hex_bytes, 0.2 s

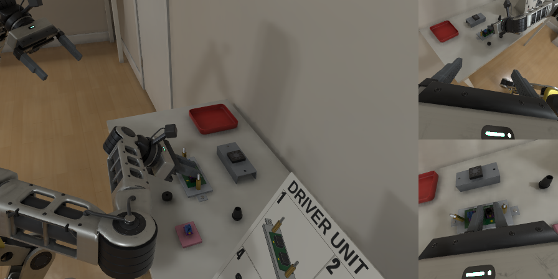R -27 602 690, 75 60 29, 37 0 -93, 23. L -373 401 858, 70 63 -33, -46 5 -88, 110. Camera 1450, 1 59 81, 100 -2 0

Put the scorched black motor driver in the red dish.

7DB80481F800800800CB3800800800800800800000
